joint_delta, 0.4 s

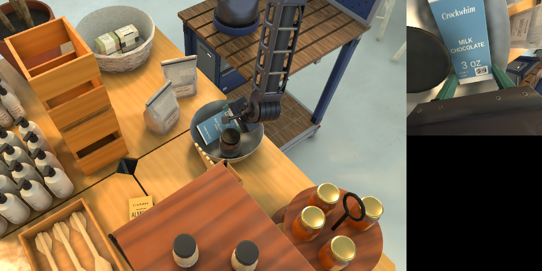R joints -67 40 -11 118 -14 53 68, 468 303 812, 0 -57 -82, 0 -82 57, 74. Camera 973 830 1758, -33 -46 -82, -81 59 0

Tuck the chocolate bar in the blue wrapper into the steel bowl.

R500516501498500487504515
